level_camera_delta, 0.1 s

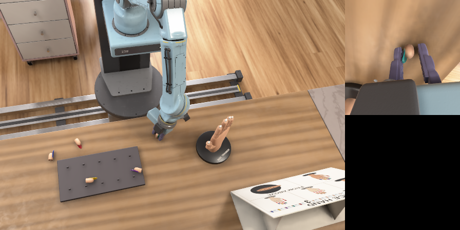R 62 1111 538, -19 96 -19, -68 1 73, 24. Base. Camera 1129, 9 87 49, 100 -10 0

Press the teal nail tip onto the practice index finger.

R500500500
